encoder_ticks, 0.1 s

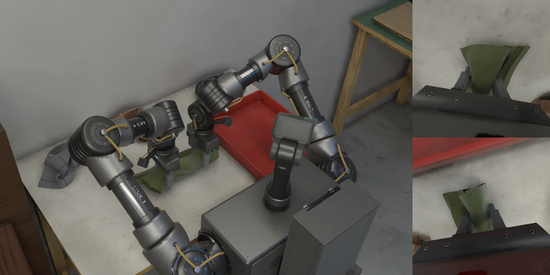R joints 128 10 -107 114 -66 31 106, 431 -64 25, 0 0 -100, -100 2 0, 35. L joints 127 13 -106 115 -68 30 102, 433 81 25, 0 0 -100, 100 -2 0, 43. Torso joints 455. Base. Camera -458 659 1212, 56 -46 -69, -61 -79 3
3506,2164,834,3339,1301,2396,3251,35,3497,2194,842,3355,1279,2389,3205,43,455,0,0,2048

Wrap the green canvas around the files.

3510,2165,836,3336,1299,2402,3247,31,3502,2192,843,3350,1276,2396,3203,38,455,0,0,2048
